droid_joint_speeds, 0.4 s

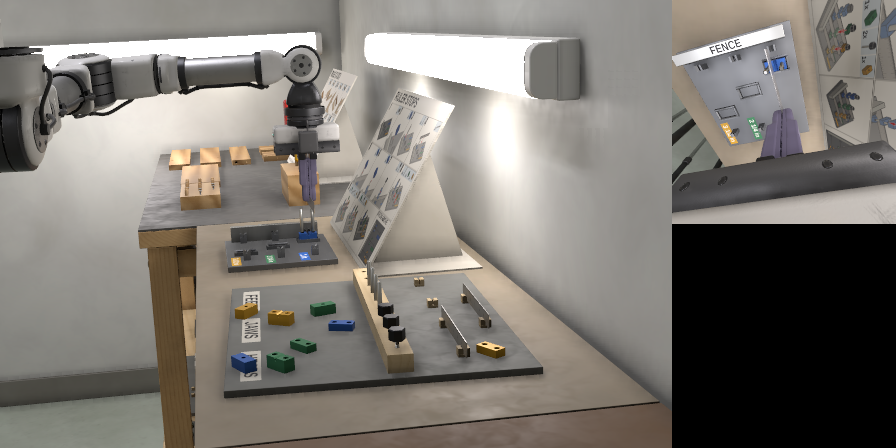R joints -83 96 89 91 83 91 -98, 678 333 108, 0 -1 -100, 100 0 0, 0. Torso joints 620. Base. Camera 511 -1314 404, 12 97 -21, 99 -14 -5

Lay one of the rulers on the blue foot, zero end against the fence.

[0.00, -0.01, 0.02, -0.02, 0.02, -0.01, 0.02, 1.00, 0.000, 0.000, 0.000, 0.000]
